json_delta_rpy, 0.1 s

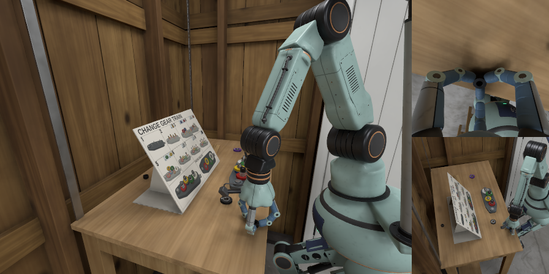R 243 251 2, 0 0 -100, -15 -99 0, 18, tips 0 -18 132, 14 8 132, -14 8 132. Base. Camera 215 718 404, 33 -90 -29, -94 -34 -2

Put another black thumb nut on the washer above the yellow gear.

{"arm": {"position": {"x": -0.1, "y": -0.5, "z": 4.5}, "grip": 0.02, "middle": {"middle_x": -1.0, "middle_y": 0.1, "middle_z": 0.0}}}
